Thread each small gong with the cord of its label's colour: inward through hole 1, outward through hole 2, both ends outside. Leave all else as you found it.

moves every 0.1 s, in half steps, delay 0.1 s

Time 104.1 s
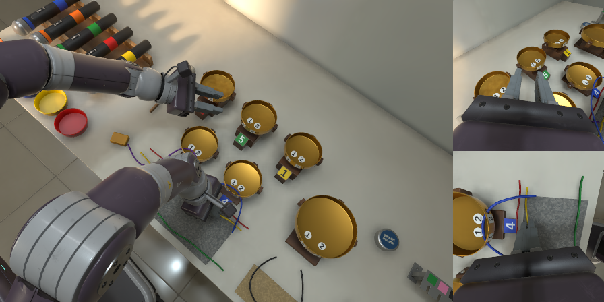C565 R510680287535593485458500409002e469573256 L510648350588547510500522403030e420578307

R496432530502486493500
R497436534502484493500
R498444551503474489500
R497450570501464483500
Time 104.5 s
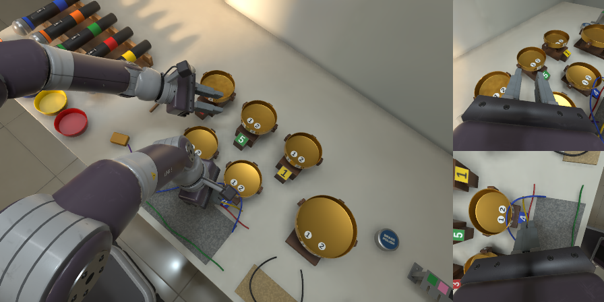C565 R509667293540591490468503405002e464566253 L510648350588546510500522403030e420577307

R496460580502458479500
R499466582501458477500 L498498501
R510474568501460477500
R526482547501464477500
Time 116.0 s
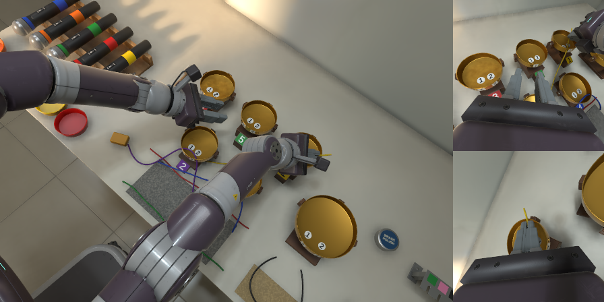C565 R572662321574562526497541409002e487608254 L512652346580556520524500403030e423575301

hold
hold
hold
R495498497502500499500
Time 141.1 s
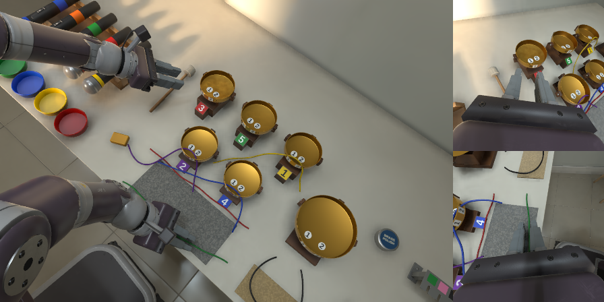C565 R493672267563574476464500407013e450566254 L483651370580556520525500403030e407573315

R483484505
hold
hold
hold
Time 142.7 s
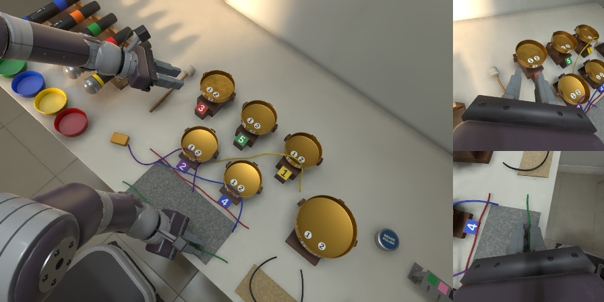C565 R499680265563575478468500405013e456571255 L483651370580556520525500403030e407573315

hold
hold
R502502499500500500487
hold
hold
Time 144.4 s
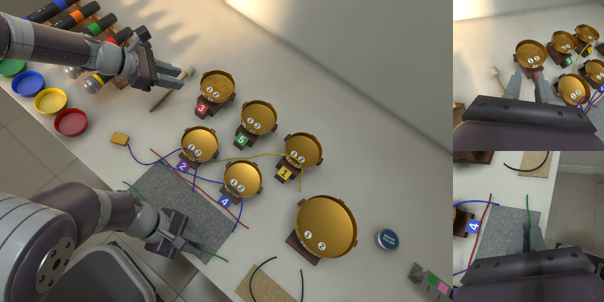C565 R498678265563575479468500405013e454570255 L483651370580556520525500403030e408573315

R460456512
R464462511
R471472507
R482482503500500500500
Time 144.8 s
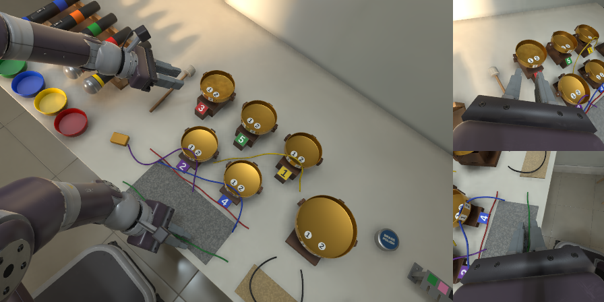C565 R490669268563575479468501405013e447563252 L483651370580556520525500403030e408573315

hold
hold
hold
R507506496501502502500
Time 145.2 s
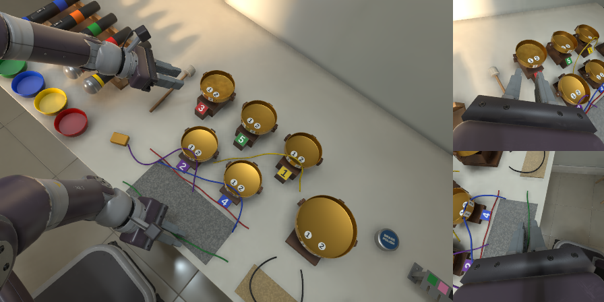C565 R488668269563574479468501405013e446562251 L483651370580556520525500403030e408573315

R515512494501504502500
R528524490501510504500
R537534485502514506500
R537538485502512506500
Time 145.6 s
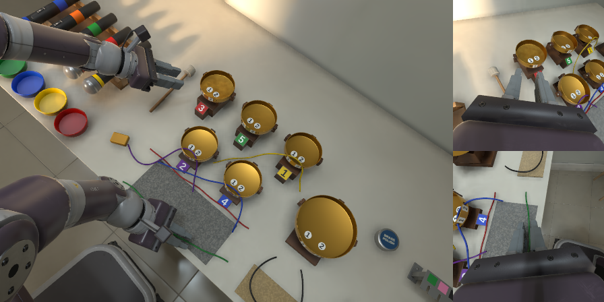C565 R493672267560576476463500407013e450564253 L483651370580556520525500403030e408573315

R533534486501510504500
R522526489
R510520493
R503512497502500499500
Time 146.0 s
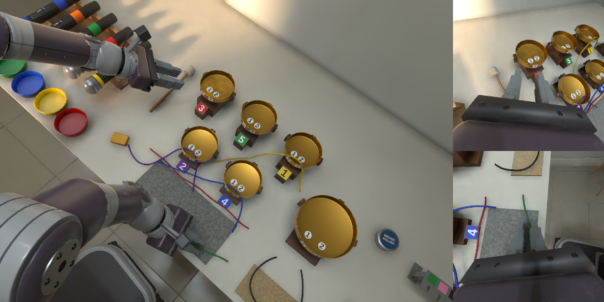C565 R499679265557578472457499410013e457570255 L483651370580556520525500403030e407573315

R501508498
hold
hold
R501504498500500500487
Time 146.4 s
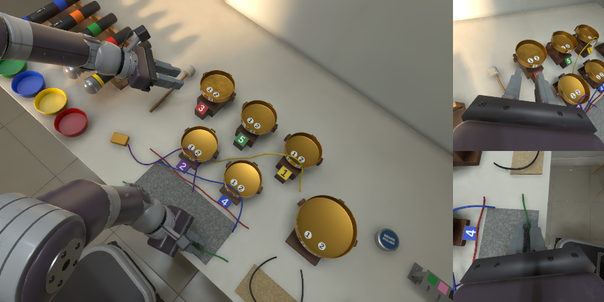C565 R499680265557577473457500410014e457571255 L483651370580556520525500403030e408573315

hold
hold
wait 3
R502494501
R502480508500498500500
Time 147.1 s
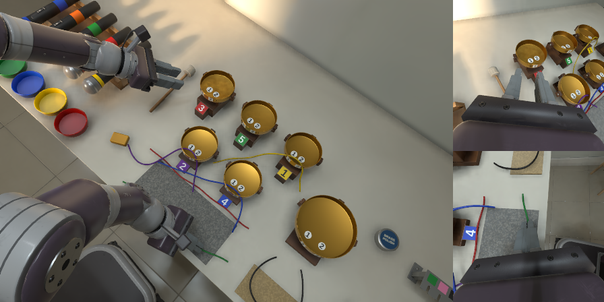C565 R499680265557577472457500410001e457572255 L483651370580556520525500403030e408573315

R503460516502494499500
R500444521501492498500
R500436527501492498500
R502438535501490498500
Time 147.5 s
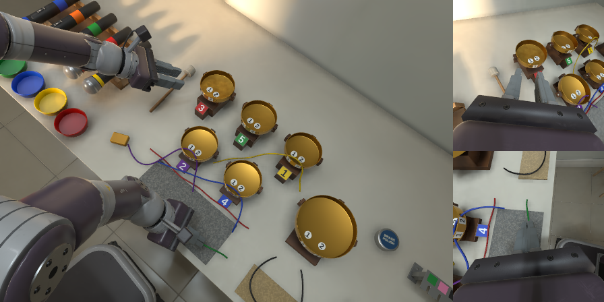C565 R500673268558577475460501408001e456566253 L483651370580556520525500403030e408573315

R503450551501484496500
R502462570502476491500
R500474585501470489500
R500478598502466487500
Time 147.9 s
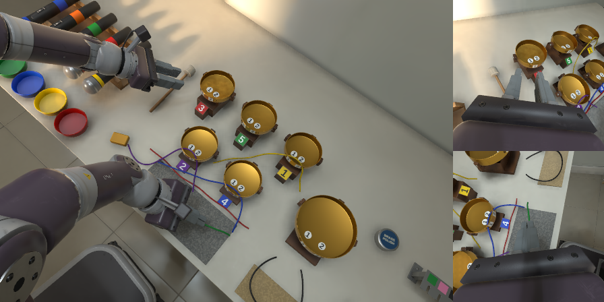C565 R500662280564575483472502404001e452562251 L483651370580556520525500403030e408573315

R500482608502464485500
R500482613501462483500
R499482611501462481500
R500482606501464481500
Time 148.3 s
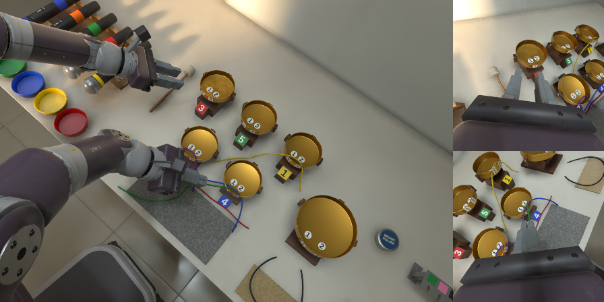C565 R500658306574567503501504400001e448569258 L483651370580556520525500403030e408573315

R499480602501466481500
R498482601503466480500
R503492587501472483500
R507506567500478485500
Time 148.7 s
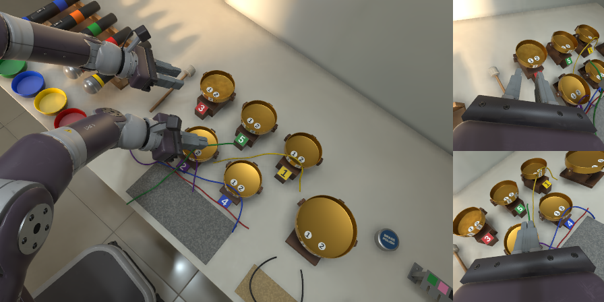C565 R500654326579557520523502403001e446576262 L483651370580556520525500403030e407573315

R514520540502486491500
R518530518
R514528506
R509518502
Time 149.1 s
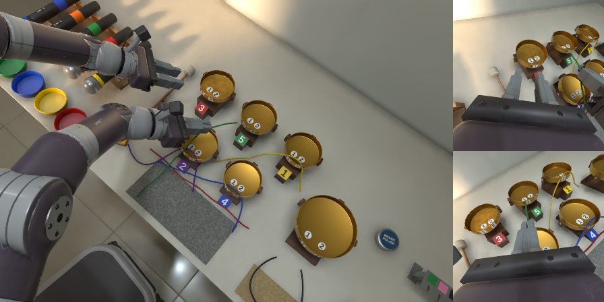C565 R503658336581552527532499405001e447585266 L483651370580556520525500403030e408573315

R506510498
hold
hold
hold
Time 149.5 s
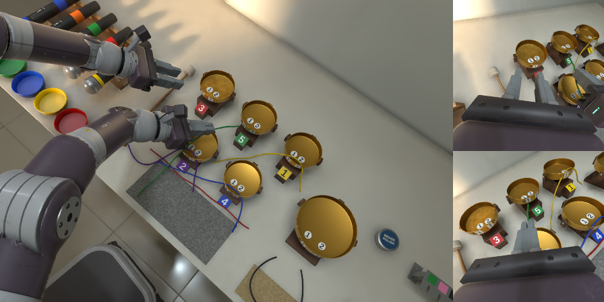C565 R505661337581552528533500406001e448587267 L483651370580556520525500403030e407573315

R498494501
R497492503
R497490505
R497490505
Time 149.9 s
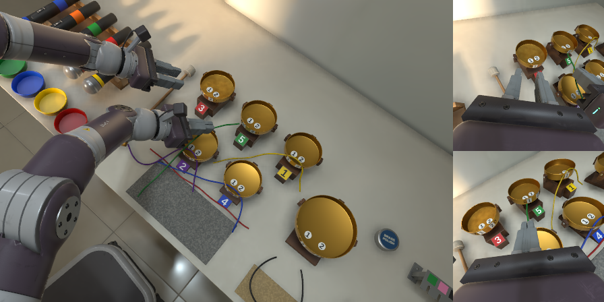C565 R504660338581552528533500406001e448587267 L483651370580556520525500403030e407573315

hold
hold
hold
hold
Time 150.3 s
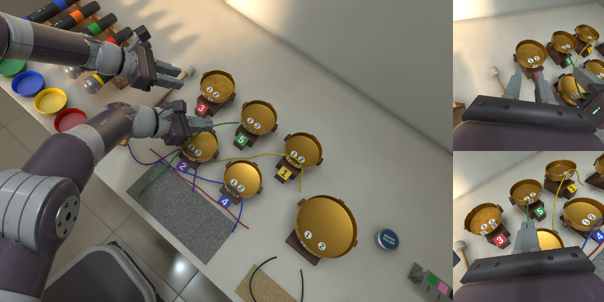C565 R504659339581552528533500406001e448587267 L483651370580556520525500403030e407573315

R502498499
R502498501
R502496501
R502496501
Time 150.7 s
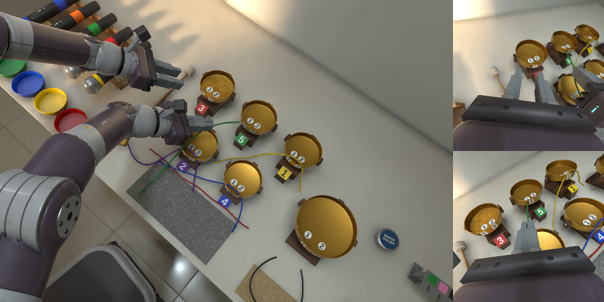C565 R504659339581552528533500406001e448588267 L483651370580556520525500403030e407573315

hold
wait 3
R501498496
hold
R506498498
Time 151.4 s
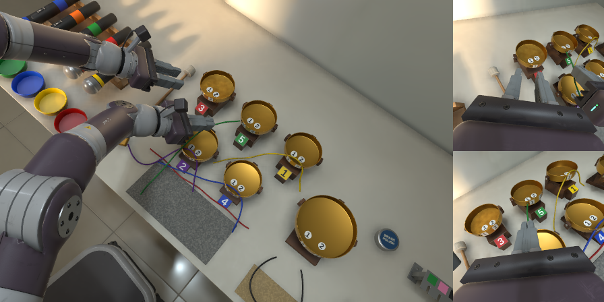C565 R505659339581552528533500406001e448588268 L483651370580556520525500403030e407573315

R510500499
R515502500
R519502501
R524502503
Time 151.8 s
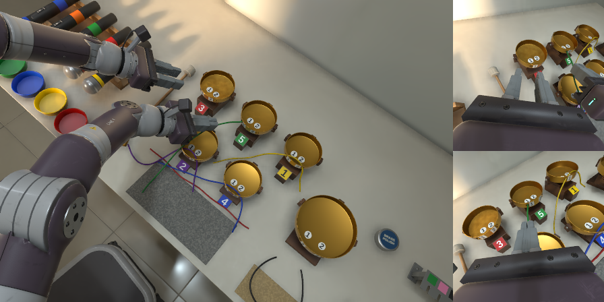C565 R507660340581552528533500406001e449589268 L483651370580556520525500403030e407573315

R528502504
R523502501
R515502500
hold
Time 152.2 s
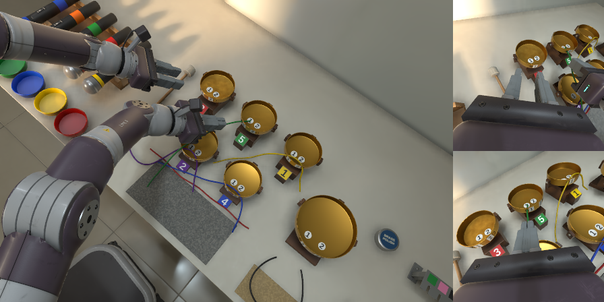C565 R512661341581552528533500406001e452592268 L483651370580556520525500403030e407573315

hold
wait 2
R508500500
R516500504
R527500507
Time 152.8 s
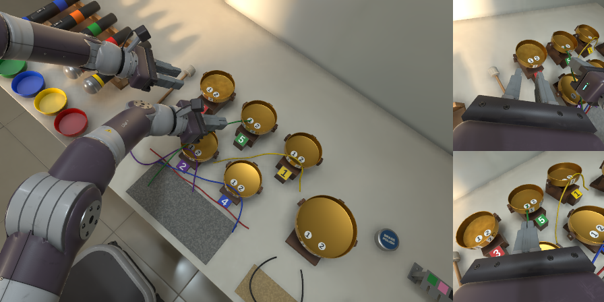C565 R514661342581552528533500406001e454594268 L483651370580556520525500403030e407573315

R534500509
R536502508
R531502507
R523498506
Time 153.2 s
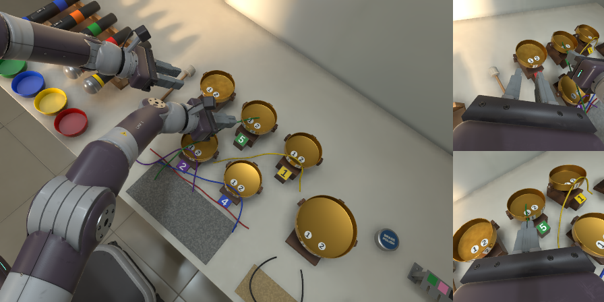C565 R520662344581552528533500405001e457599269 L483651370580556520525500403030e407573315

R513498502
hold
R501498498502500499512
hold
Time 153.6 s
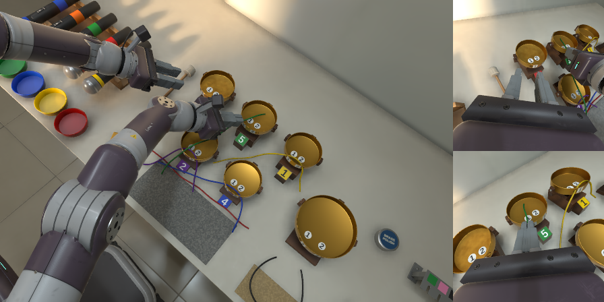C565 R524662345581552528533500406001e459602269 L483651370580556520525500403030e407573315

hold
hold
hold
R499492496
R498484494500498500500
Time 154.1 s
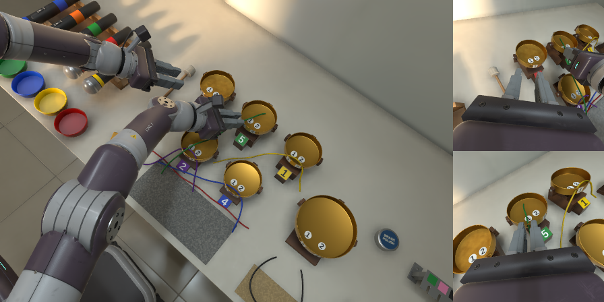C565 R524662345581552528533500406013e459602269 L483651370580556520525500403030e407573315

R496474495501496504500
R498468494500494508500
R505474494501486518500
R511484495504478528500
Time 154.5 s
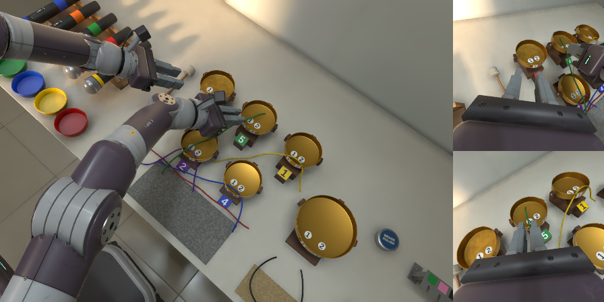C565 R523657345577555532537502407013e459596267 L483651370580556520525500403030e407573315

R515492494504472536500
R517494493505470540500
R515492495506470536500
R515492495507474531500
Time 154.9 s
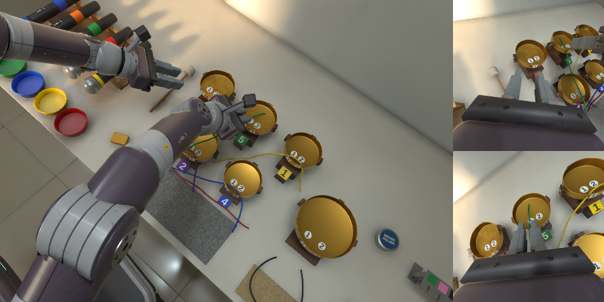C565 R527656344553571547552517416013e467585261 L483651370580556520525500403030e407573315

R513492496506478527500
R508494498504482522500
R502494499505486515500
R499496498
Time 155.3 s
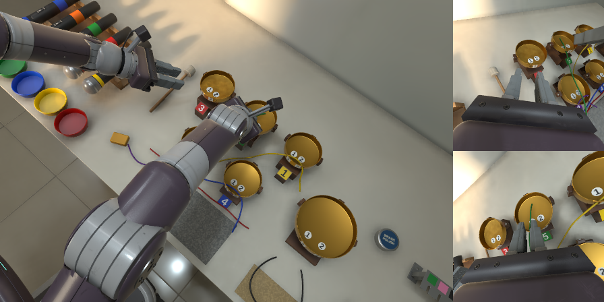C565 R529655344531577556560530426013e477585256 L483651370580556520525500403030e407573315

hold
hold
R500504500498502499500
R501510504495504497500
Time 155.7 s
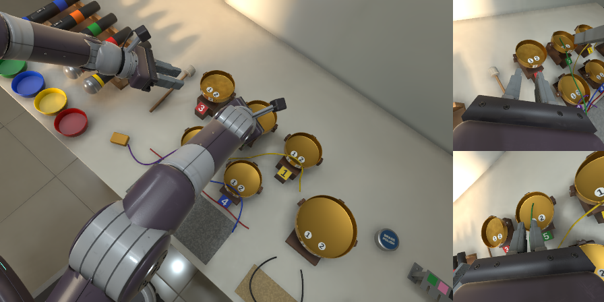C565 R529654344530577556560531426013e477585256 L483651370580556520525500403030e407573315

R502520508492510494500
R503526512491512492500
R503526512491512492500
R505522509494510493500
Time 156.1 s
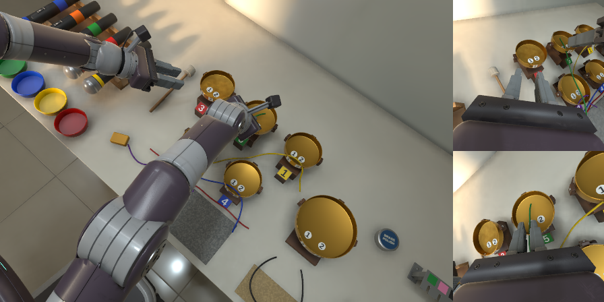C565 R530659347536579549556524421013e476592260 L483651370580556520525500403030e407573315

R507518508
R506514507
R505508503
R502504499
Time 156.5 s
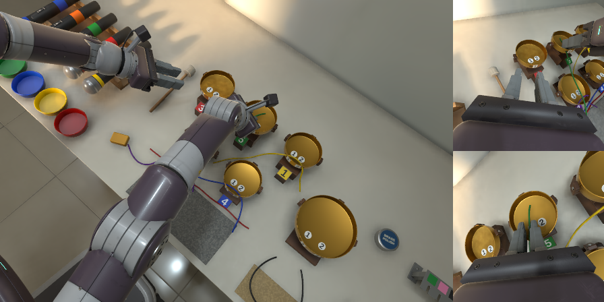C565 R532664349540579546554521418013e475605262 L483651370580556520525500403030e407573315

R499502496
hold
hold
R499498496
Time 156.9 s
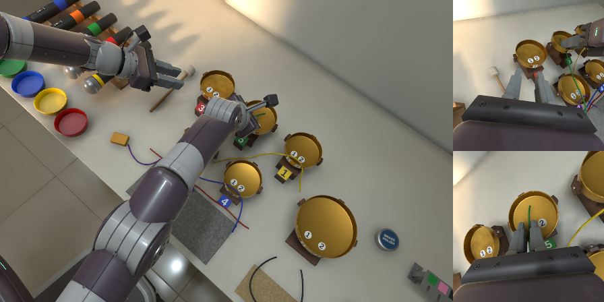C565 R532664349540579546554521418013e475608262 L483651370580556520525500403030e407573315

R499498496500500500487
hold
hold
hold
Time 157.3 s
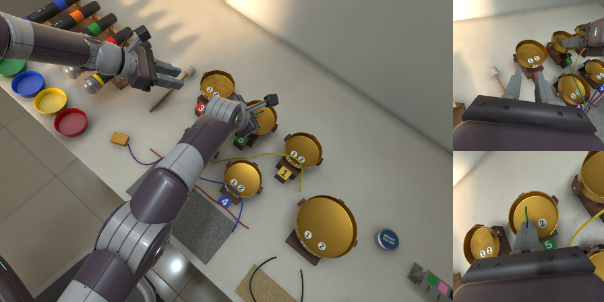C565 R532664349540579546554521418002e475609262 L483651370580556520525500403030e407573315

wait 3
R502492493503510497500
R506486492509520495500
R511480488514532492500
R517474487519542488500
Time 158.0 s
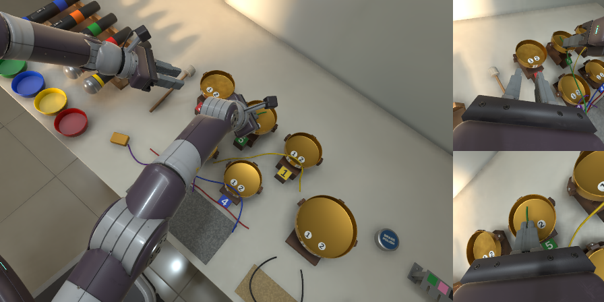C565 R533663349546576545546523414002e474605263 L483651370580556520525500403030e407573315

R525476486523546487500
R535480485528544488500
R542486486530540487500
R544490485530538487500
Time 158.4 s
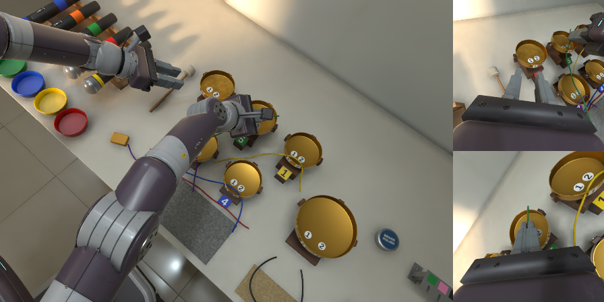C565 R541658346568562539517539410002e472602264 L483651370580556520525500403030e407573315

R533496486525532486500
R519502488521526487500
R500508494512518490500e488558503 Le501504502
R487514498505510494500e487552504
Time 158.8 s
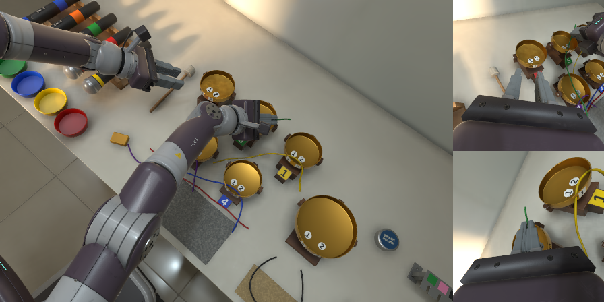C565 R546659345579551534504551414002e471609265 L483651370580556520525500403030e407573315

R484512496e491530505
R491508496e495518504
R494502495
R498502494500500500511
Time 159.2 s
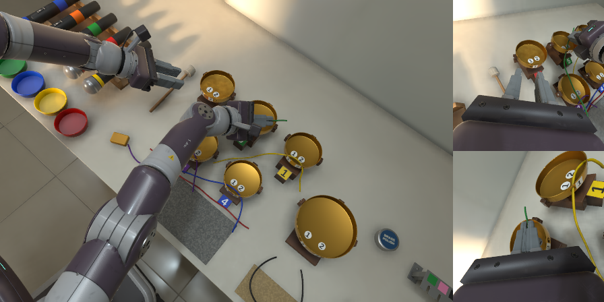C565 R543662345581549532502552415002e469616265 L483652370580556520525500403030e407573315

hold
R498498494
hold
hold
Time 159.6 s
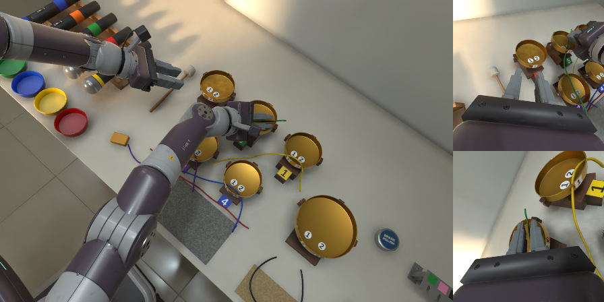C565 R544662345581549532502552415013e469616265 L483651370580556520525500403030e407573315

R495498497502496506500
R491500498505492511500
R487502500509486522500
R485504500511480532500
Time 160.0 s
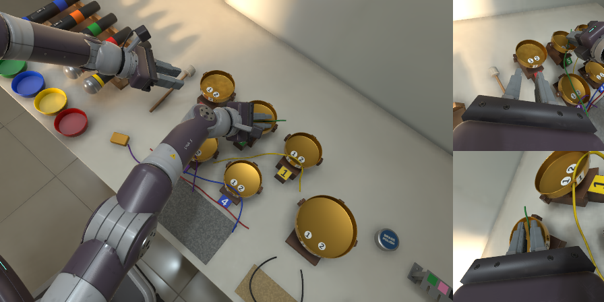C565 R542662346576553537502554416013e469611265 L483651370580556520525500403030e407573315

R489502499513480536500
R493502498511478538500
R497502497511478536500
R503502495510482533500
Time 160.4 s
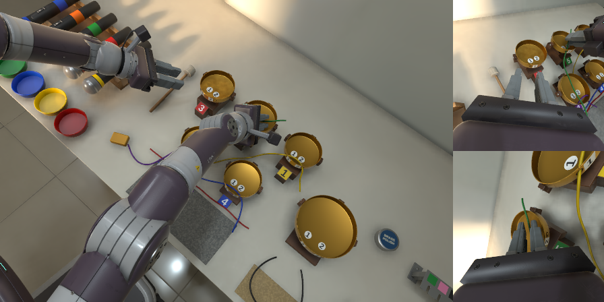C565 R540663346550568553499562422013e477598260 L483651370580556520525500403030e407573315

R505502496509484531500
R504502499508484527500
R502500499506488519487
R499498498505492511500
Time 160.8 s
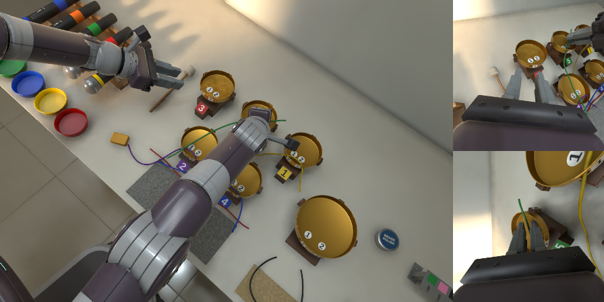C565 R541664346533572561494566425012e482602257 L483651370580556520525500403030e407573315

R497498497503496503500
R497496497
hold
hold
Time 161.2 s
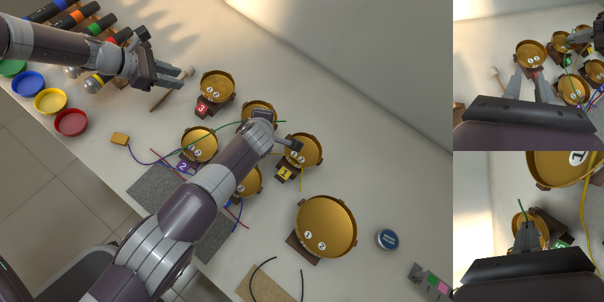C565 R541664346529572562494566425003e484604256 L483651370580556520525500403030e407573315

hold
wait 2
R494496495
hold
hold
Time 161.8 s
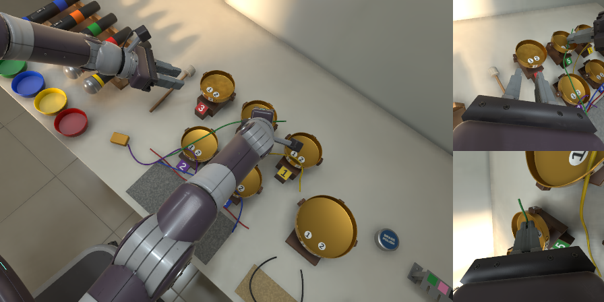C565 R541663346529572562494567426003e484603256 L483651370580556520525500403030e407573315

hold
R495494497501506504500
R490490501505512509500
R483484505509524518500
R478480509513538530500
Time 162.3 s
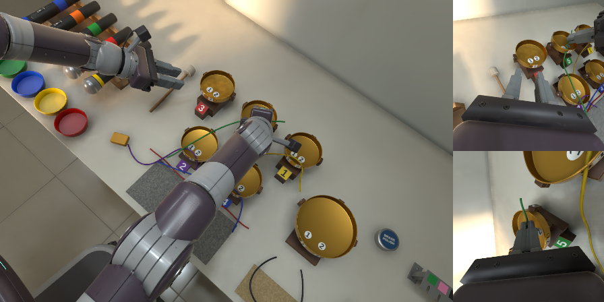C565 R540662347530572562486568428003e483601257 L483651370580556520525500403030e407573315

R474478510515544535500
R476478511517546537500
R480480510519550538500
R484482509520552540500
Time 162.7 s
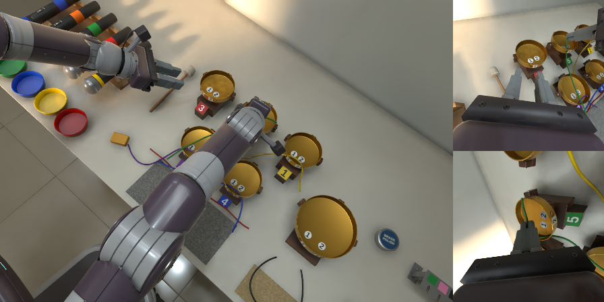C565 R535658350532573560447566448003e479598259 L483651370580556520525500403030e407573315

R489482505519552538500
R497484503519550536500
R502484501521552537500
R508488498521552537500
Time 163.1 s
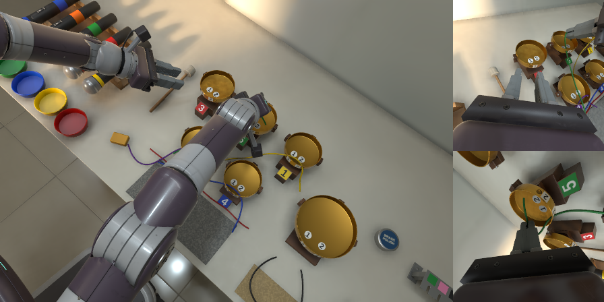C565 R534655352534574559419554479003e478599260 L483651370580556520525500403030e407573315

R510490493521550537500
R512492490521548536500
R511494486522548533500
R510494485522546531500
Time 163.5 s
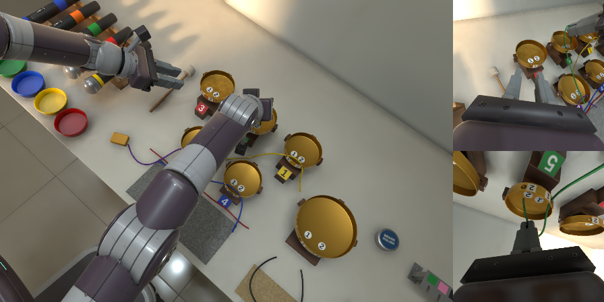C565 R536653352536574557407526525003e479602260 L483651370580556520525500403030e407573315

R506494486516536525500
R505498490508522514500
R502498493504510507500
hold
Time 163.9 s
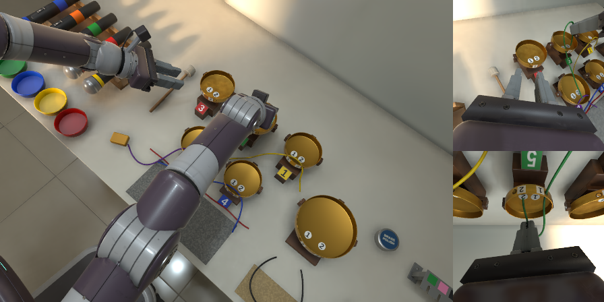C565 R538653350538574556413508548003e479601259 L483651370580556520525500403030e407573315

hold
hold
R501494498503500497500
R504490501507500496500
